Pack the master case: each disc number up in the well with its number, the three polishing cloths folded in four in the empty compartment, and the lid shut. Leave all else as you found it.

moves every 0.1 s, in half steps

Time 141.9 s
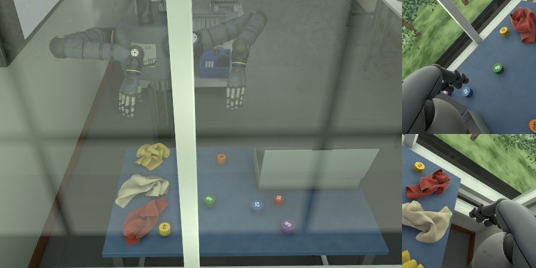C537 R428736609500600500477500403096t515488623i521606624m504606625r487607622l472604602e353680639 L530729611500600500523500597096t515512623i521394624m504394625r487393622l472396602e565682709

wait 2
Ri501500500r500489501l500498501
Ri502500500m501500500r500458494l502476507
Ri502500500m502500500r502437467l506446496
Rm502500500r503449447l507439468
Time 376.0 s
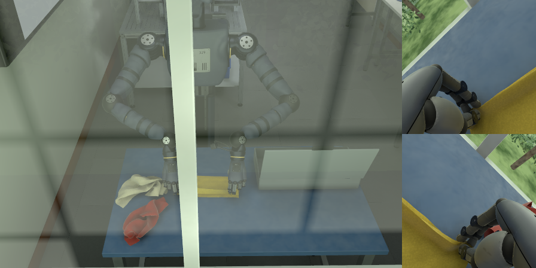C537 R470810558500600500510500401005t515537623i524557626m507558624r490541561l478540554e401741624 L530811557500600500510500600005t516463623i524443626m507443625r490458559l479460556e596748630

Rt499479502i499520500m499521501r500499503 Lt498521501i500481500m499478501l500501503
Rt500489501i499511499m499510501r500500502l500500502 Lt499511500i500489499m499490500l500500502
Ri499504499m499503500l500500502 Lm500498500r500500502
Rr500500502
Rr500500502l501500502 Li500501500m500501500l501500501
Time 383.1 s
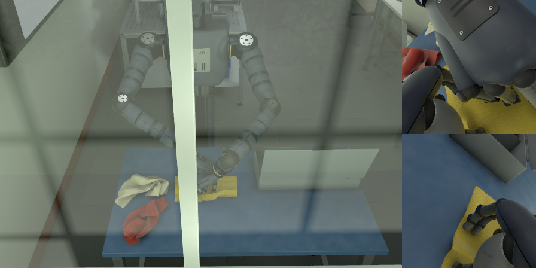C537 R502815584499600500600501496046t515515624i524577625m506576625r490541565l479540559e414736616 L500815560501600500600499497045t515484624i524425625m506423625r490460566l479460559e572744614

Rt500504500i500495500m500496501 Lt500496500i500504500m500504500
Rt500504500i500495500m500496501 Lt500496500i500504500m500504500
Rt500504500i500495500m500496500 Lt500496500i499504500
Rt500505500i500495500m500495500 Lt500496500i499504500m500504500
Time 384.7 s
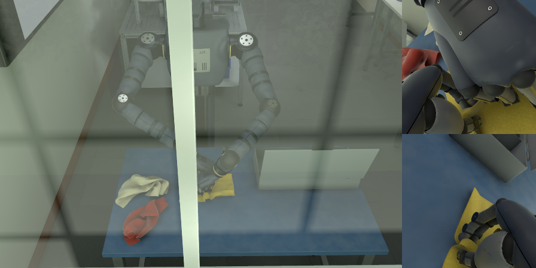C537 R502815584499600500600501496007t515534625i524556625m506556625r490541565l479540559e414736616 L500815560501600500600499497009t516466625i524443625m506442625r490460566l479460559e572744614

Rt500506500i500495500m500495500 Lt499495500i500505500m500505500
Rt501506500i500495500m500495500 Lt499495500i500505500m500505500
Rt501502499i500494499m500495500 Lt500494500i500506500m500505500
Ri500494499m500494500 Lt500494500i500506499m500505500
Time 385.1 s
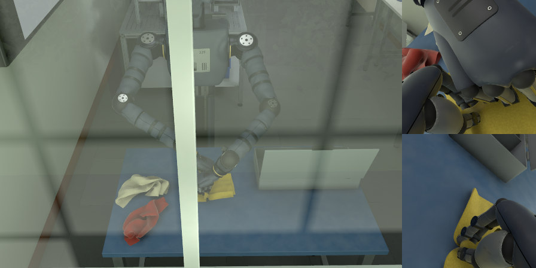C537 R502815584499600500600501496002t515535626i524552626m506552626r490541565l479540559e414736616 L500815560501600500600499497001t515462625i524447626m506446626r490460566l479460559e572744614

Rt501515496i498494498m499494497l500500499 Lt500493499i499506498m500506499
Rt503527491i496491496m499491494r500500497l500500497 Lt500495498i499504498m500502499
Rt504536485i495487493m498488491l501500497 Lt501484494i497508497m499506496r500500499
Lt502474489i495512495m498511494r500500497l500500498
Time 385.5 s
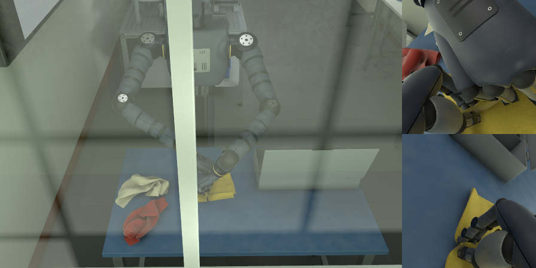C537 R502815584499600500600501496000t515537625i523552626m507551626r490541563l479540557e414736616 L500815560501600500600499497000t515462626i525449626m507448626r490460566l479460559e572744614

Ri497485493r500500497l501501498 Lt503466485i494516494m498515492
Rm496486492l500500498 Li495516493r500500497l501500497
Rr500500497l500500498 Li497517493r500500497
Rr499500497l500500498 L501506498500500500500l501499498
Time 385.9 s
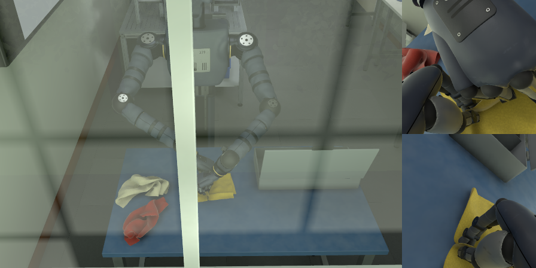C537 R502815584499600500600501496000t515537625i521552625m508551625r491541561l479540555e414736616 L501815561502600500600498497000t515461625i521448626m507449625r490460563l479460556e572744614

Rl500501498 Lr500500497l500500498
Rr500501497l500501498 Ll500500498
Rr500501498l500501498 Lr500499497l500500498
Lr500499497l500499498
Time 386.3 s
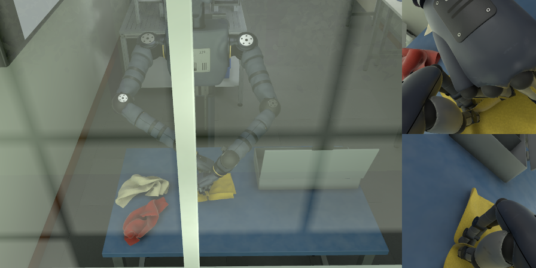C537 R502815584499600500600501496000t515537625i521552625m508551625r490541557l478541552e414736616 L500815561501600500600499497000t514461625i521448626m507449625r490460559l479460553e572744614

Rr500501499l500501499 Ll500499498
R499506502 L503504497r500499498
R499504502r500501499 L503502497l500499499
R499500502r499501499 L503498497r500499499
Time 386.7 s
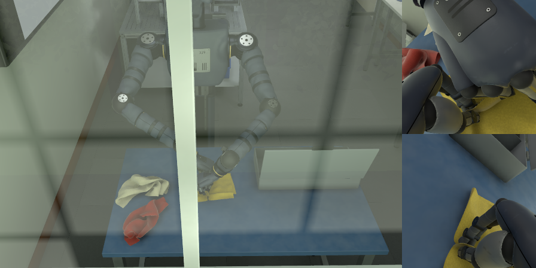C537 R502815584499600500600501496000t515537625i521552625m508551625r490542556l478542551e414736616 L500815561501600500600499496000t514461625i521448626m507449625r490459557l478459551e572744614

R499494502 L502492499501500502500r500498499
R501486502499500498500 L502484499
R501478502 L502478499
R499472502 L500472500498500501500
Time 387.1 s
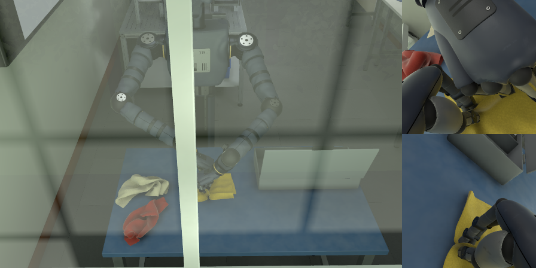C537 R502811584499600500600501496000t515537625i521552625m508551625r489543556l478542551e412735616 L501811561500600500600500496000t515461625i520448626m507449625r490457556l478458551e574743614

R499468502 L500468500
R500466500e492476494 L502464499
R501464502e492474494 L500462500
R501460504e490474495 L499460502
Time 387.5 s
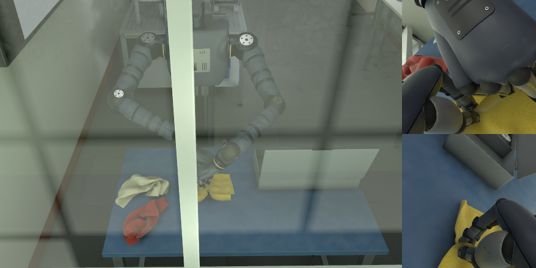C537 R502804584499600500600501496000t515537625i521552625m508551625r489543556l478542551e410730615 L501803561500600500600500496000t515461625i520448626m507449625r490457556l478458551e577740613

R500458506e488472495 L499458504501502502500
R498454509500502500500 L498454507500504500500
R500452513502506499500 L495452510500504500500
R500450515502506499500 L494450514500506500500
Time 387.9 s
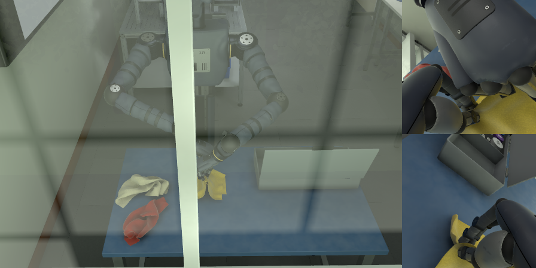C537 R502795586500600500600500494000t514537625i521552625m508551625r489543556l478542551e407724614 L500795562500600500600500494000t515461625i520448626m507449625r490457556l478458551e579736612

R499448517500508500500 L494448516500508500500
R498448521500510500500 L492446521500510500500e510472493
R499452525500510500500 L489450526500510500500
R498456530500512500500 L488454531500512500500
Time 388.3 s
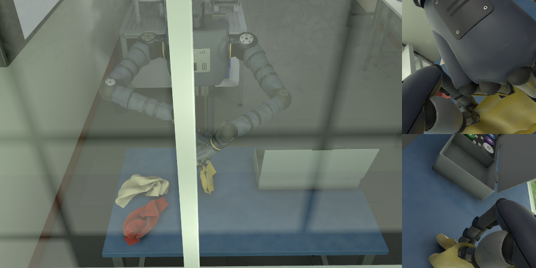C537 R501783591500600500599500487000t514537625i521552625m508551625r489543556l478542551e403717614 L498783568500600499599500486000t515461625i520448626m507449625r490457556l478458551e582731611

R498462534500516500500 L486460536502516499500
R497466539500518500500 L483464541502518499500
R496470543500518500500e481478506 L479470548500520500500
R497472547502520499500 L480472552500520500500i499518492
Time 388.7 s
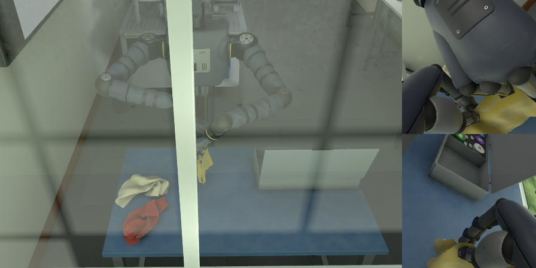C537 R500776599500600499596500474000t514537625i521552625m508551626r489543556l478542551e399712615 L494776577500600500596500473000t515461626i520448626m507449625r490457556l478458551e582729611

R497474547502520499500 L480474552500520500500e496488495
R498476542500520500500 L481474548500520500500
R496480537500518500500 L483480541502518501500
R498484530500514500500 L487484533502514501500
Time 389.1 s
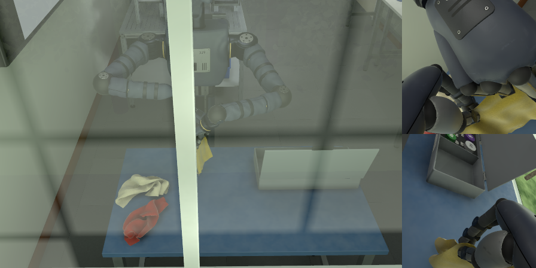C537 R500771608500600500592499460000t514537625i521551625m508551626r489543556l478542551e397712617 L490771586500600500592500460000t515461625i521448626m507449625r490457556l478458551e581727610

R500488521500510500500 L490488524500510500500
R500492515 L494492514500506500500
L498496507
hold
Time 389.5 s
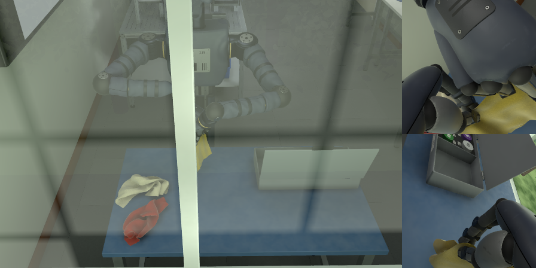C537 R499769610500600499590500457000t514537625i521551625m508551626r489543556l478542551e397712617 L489769589500600500590500457000t515461625i521447626m507449625r490457556l478458551e581726609

L500500500
hold
hold
hold
hold
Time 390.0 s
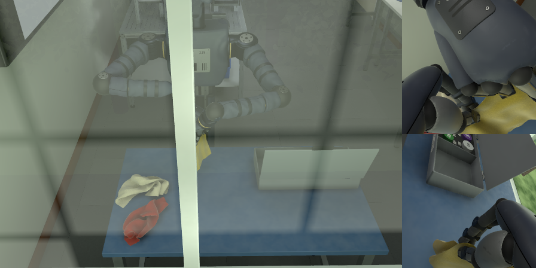C537 R499769610500600500590500457000t514537625i521551625m508551626r489543556l478542551e397712617 L489769589500600500590500457000t515461625i521447626m507449625r490457556l478458551e581726609

R501500502500502500500
hold
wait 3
B500500501
B503500509
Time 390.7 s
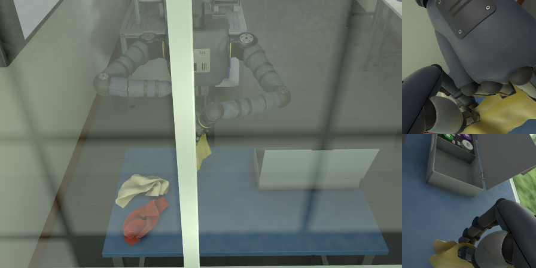C537 R500770610500600500590500457000t514537625i521551625m508551626r489543556l478542551e397712617 L489769589500600500590500457000t515461625i521447626m507449625r490457556l478458551e581726609

B507500524
B511500541
R505500496 L505502496 B515501554
B518501563
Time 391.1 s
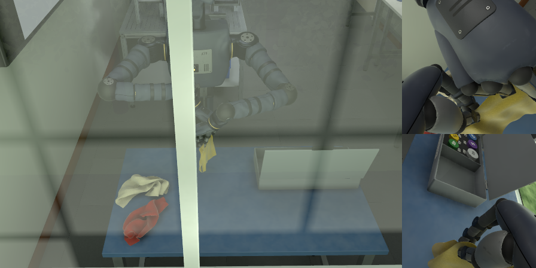C537 R509769607501600500594499467000t514537625i521551625m508551626r489543556l478542551e407712602 L501769585500600500594500467000t515461625i521448626m507449625r490457556l478458551e590726615

R504500499501498502500 B519501568
B520501570
R501500502500500500500 B519501569
R501500502 B518501562
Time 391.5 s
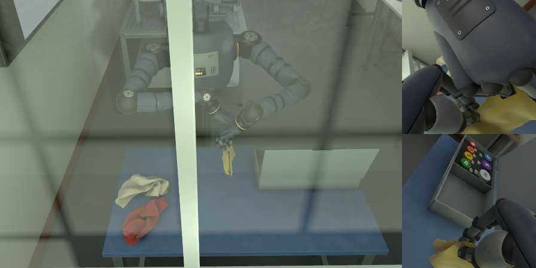C537 R530770603500600500599500487000t514537625i521551625m508551626r489543556l478542551e430712578 L526769580500600500599500487000t515461625i521448626m507449625r490457556l478458551e607726628

B515501552
B511501539
R496498501 B506500524
hold
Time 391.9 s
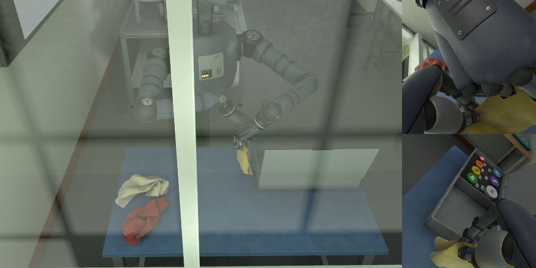C537 R542770603500600500600500500000t514537625i521552625m508551626r489543556l478542551e446712566 L542770580499600500600501499000t515461625i521448626m507449625r490457556l478458551e615727637

R494498502 L494498502
hold
L499500498
hold
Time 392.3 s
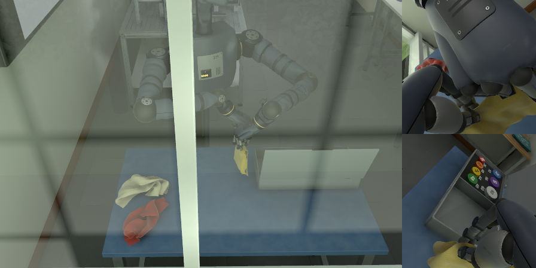C537 R541769604500600500600500500000t514537625i521552625m508551626r489543556l478542551e446712566 L541769580500600500600500499000t515461625i521448626m507449625r490457556l478458551e615727637

hold
hold
hold
hold
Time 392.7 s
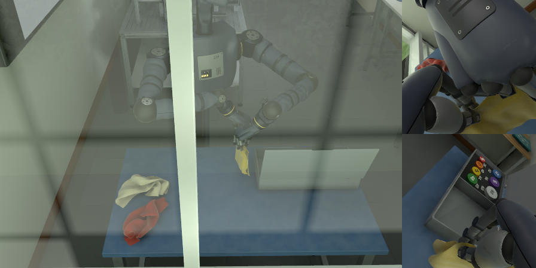C537 R541769604500600500600500500000t514537625i521552625m508551626r489543556l478542551e446712566 L541769580500600500600500499000t515461625i521448626m507449625r490457556l478458551e615727637

hold
hold
hold
hold
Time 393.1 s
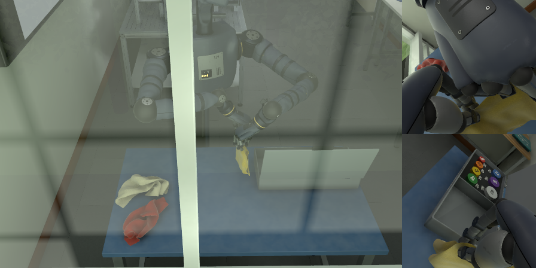C537 R541770604500600500600500500000t514537625i521552625m508551626r489543556l478542551e446712566 L541769580500600500600500499000t515461625i521448626m507449625r490457556l478458551e615727637

hold
hold
hold
hold
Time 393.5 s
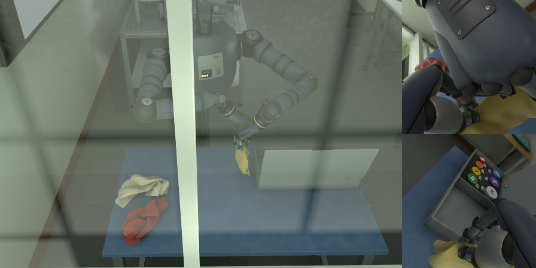C537 R541769604500600500600500500000t514537625i521552625m508551626r489543556l478542551e446712566 L541769580500600500600500499000t515461625i521448626m507449625r490457556l478458551e615727637

hold
hold
hold
hold
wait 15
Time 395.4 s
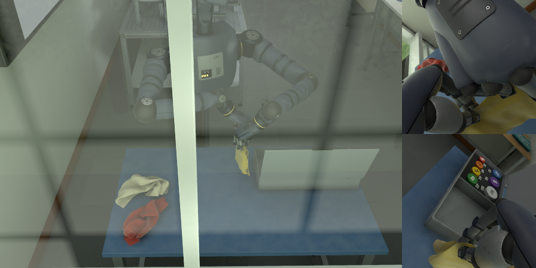C537 R541769604500600500600500500000t514537625i521551625m508551626r489543556l478542551e446712566 L541769580500600500600500499000t515461625i521448626m507449625r490457556l478458551e615727637

R507504502 L507504502
R516506504 L516508504
R525512507 L526512505
R532516509 L535516504
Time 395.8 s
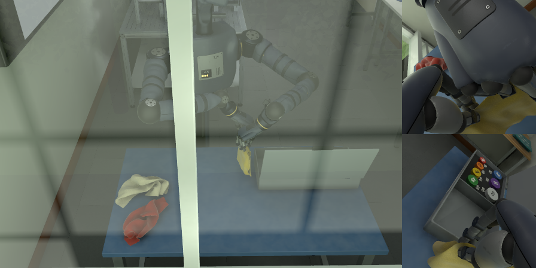C537 R545771604500600500600500500000t514537625i521551625m508551626r489543556l478542551e450713566 L545771581500600500600500499000t515461625i521448626m507449625r490457556l478458551e617727639

R539522511 L542522506
R545526511 L548526506
R549532510 L550532506
R549536510 L550536506
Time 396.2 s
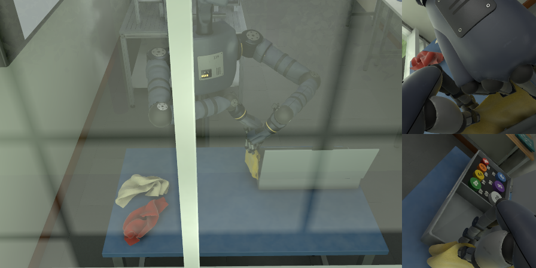C537 R555777606500600500600500500000t514537625i521551625m508551626r489543556l478542551e460718567 L555778583500600500600500499000t515461625i521448626m507449625r490457556l478458551e620730645

R548538508 L551538503
R548538506 L551538501
R552538505e548520513 L552538501
R552538505 L552538501e510504518
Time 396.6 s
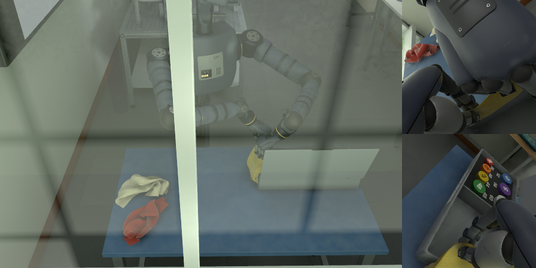C537 R566786607500600500600500500000t514537625i521551625m508551626r489543556l478542551e470723569 L566786584499600500600501499000t515461625i521448626m507449625r490457556l478458551e623732650

R553536503 L554536498
R553536503 L554536498
R551534501 L551534497
R547532503500500500500 L548532498500500500500
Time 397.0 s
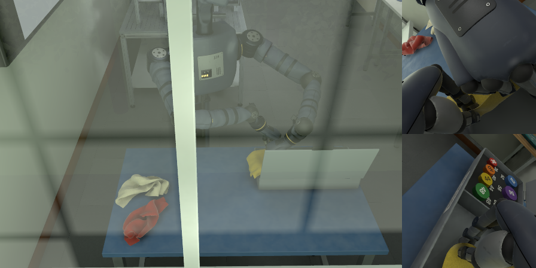C537 R577793607499600500600501500000t514537625i521551625m508551626r489543556l478542551e480727574 L577793584499600500600501499000t515461625i521448626m507449625r490457556l478458551e624734653

R545532503501500502500 L546532499499500502500
R542532502 L543532497499500504500
R540532501501500502500e537522526 L541530498500500506500
R536532502499500504500e533534532 L537530497500500508500
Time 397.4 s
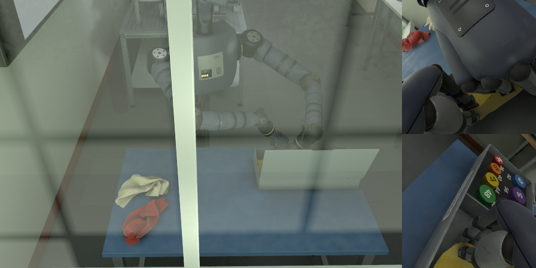C537 R586800607497600500600503500000t514537625i521551625m508551626r489543556l478542551e489731579 L586800584495600500600505499000t515461625i521448626m507449625r490457556l478458551e624736655

R534528502499500504500e529540533 L533530498500500508500
R530528502499500504500e523542535 L529528498500500506500
R526526503e521538534 L525526499500500506500
R521524502501500502500e516534531 L520524498499500504500
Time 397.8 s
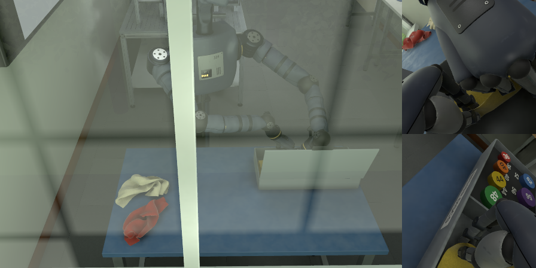C537 R592806607494600500600506500000t514537625i521551625m508551626r489543556l478542551e494740586 L592806584490599501599510499000t515461625i521448626m507449625r490457556l478458551e622739654

R515518502501500502500e512528526 L516518497499500502500
R511514501501500502500e511522522 L512512498499500502500
R507510502e507516515 L508508498
R505506503e503514511 L504506499
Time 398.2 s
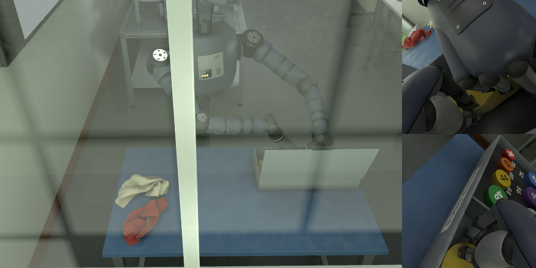C537 R594809607493600500600507500000t514537625i521551625m508551626r489543556l478542551e496744591 L594809584488599500599512499000t515461625i521448626m507449625r490457556l478458551e621740654

R503502503498500501500e503510510 L501504498
R501502502
R499500502500500500500
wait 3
L499498498
hold
hold
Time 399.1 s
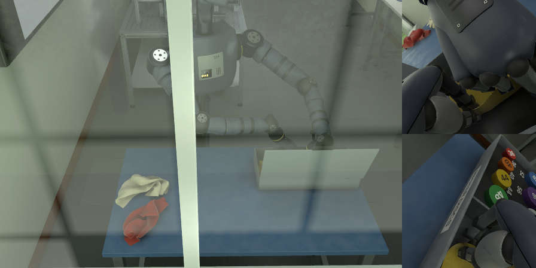C537 R595809607492600500600508500000t514537625i521551625m508551626r489543556l478542551e497746592 L595809584488599500599512499000t515461625i521448626m507449625r490457556l478458551e620741653

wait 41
Rt504529487i499487494m497489493r500500501 Lt503471487i499516493m498511493r499500501
Rt502511495i501500499m498500497r500499504l500500502 Lt501489495i502501499m499498498r500502503l500500502
Rt501491499i502515500m500515500r501498509l501497505 Lt500510499i502485500m500484500r500501505l501503505
Rt501483500i503519500m500519500r500499506l501497507 Lt499519499i501481499m501481500r500501505l501503506
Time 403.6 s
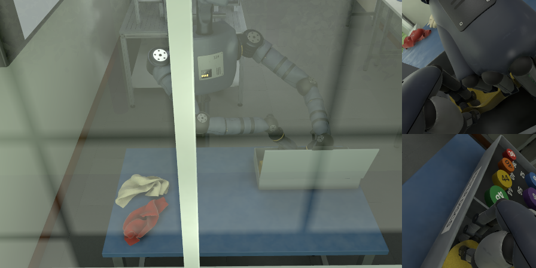C537 R595809608492600500600508500008t515536624i522559625m507560625r490541562l478540555e497746592 L595809583488599500599512499007t516462624i524441626m506440625r490459560l478460555e620740653

Rt501480500i502519499m500519500 Lt499522500i499481499m501480501r500501504l501502506
R499500498t500489500i501510500m499509500r500500502l500500504 Lt499512500i500490499m500491500r500500502
Rt500497500i500503500r500499503 Li499497500r500500502
Rr500500502 Lr500500502
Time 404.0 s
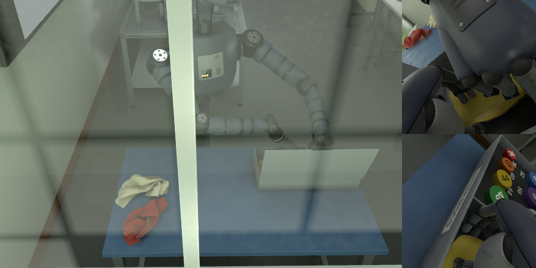C537 R595809608492600500600508500037t515521624i523573625m506573625r490540566l478539560e497746592 L595809583488599500599512499037t515479624i524427625m506427625r490459564l479461559e620740653

Ri500499500r500500501 Lr500500502
hold
Lr500501501
Lr500501501
hold
R500498500 L500498500
R502494499 L500494500
R504490501 L502490501
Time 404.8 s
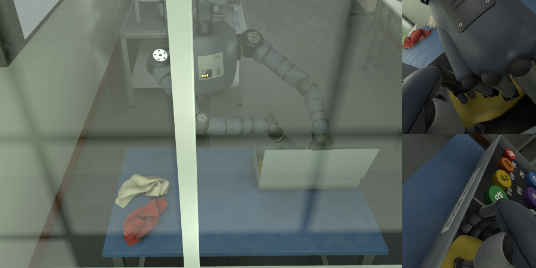C537 R595809608492600500600508500036t515521624i523572625m506573625r490541566l478539560e497745592 L595809583488599500599512499037t515479624i523427625m506427625r490460566l479461559e620740653

R504486501499500498500 L504486501499500498500
R504482501501500496500 L506482500501500496500
R504480499 L506480500501500496500
R504476499499500496500 L506476500501500496500
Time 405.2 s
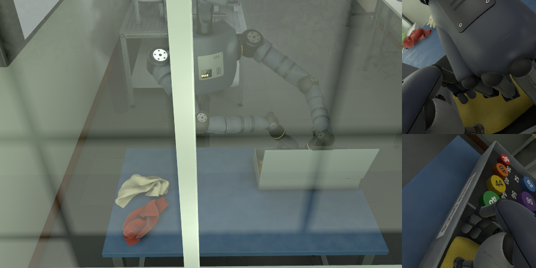C537 R596805608494600500600506500036t515521624i523572625m506573625r490541566l478539560e497744591 L596805583491600500600509499037t515479624i523427625m506427625r490460566l479461559e622738654

R506474500499500496500 L504472501500500494500
R502470501501500496500 L502470499500500494500
R499466502 L498466501500500494500e514478504
R492460500501500496500 L490460501500500494500e514474506
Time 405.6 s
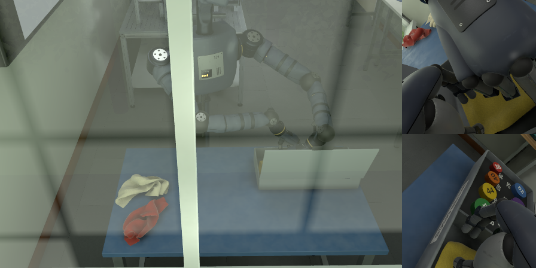C537 R597800608497600500600503500036t515521624i523572625m506573625r490541566l478539560e496743589 L597800583494600500600506500037t515479624i523427625m506427625r490460566l479461559e624735655

R484456501 L483456499500500494500
R475456499499500496500t500495500i500505500m500505500 L477456499500500494500t500504500i500495500m500495500
R469458501 L468458499
R462460499 L461460497499500498500
